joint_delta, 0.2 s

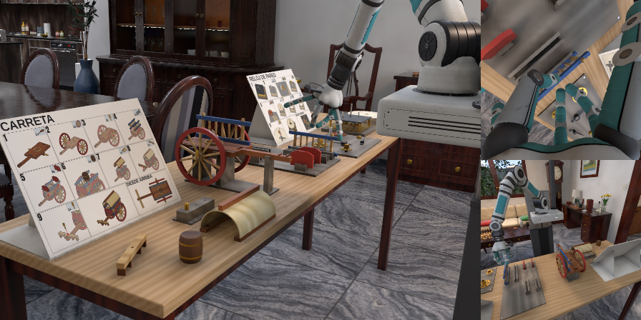R joints 48 41 104 45 24 4, 518 -392 931, 41 -1 -91, -2 -100 0, 16, tips 0 -16 146, 113 -37 129, 9 13 146, -10 13 147, -112 -37 129. Torso joints 764. Base. Camera -82 1272 1276, 46 -85 -27, -88 -48 3

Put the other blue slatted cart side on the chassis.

R510519487510500481500t500501500i499500500m500500500r500500500l500500500 B500500500
